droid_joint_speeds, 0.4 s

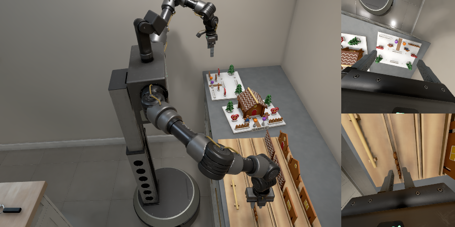R joints 94 60 -126 81 -58 6 -153, 481 -550 80, 0 0 -100, 100 -8 0, 24. L joints -31 130 24 114 -63 25 139, 441 454 333, 0 0 -100, 0 100 0, 110. Torso joints 905. Base. Camera 169 -1086 1189, -3 74 -67, 99 -5 -10

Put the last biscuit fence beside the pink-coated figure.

[-0.08, -0.02, 0.00, -0.02, 0.08, -0.04, 0.01, 0.78, 0.00, 0.00, 0.00, 0.00, 0.00, 0.00, 0.00, 0.00, 0.000, 0.000, 0.000, 0.000]
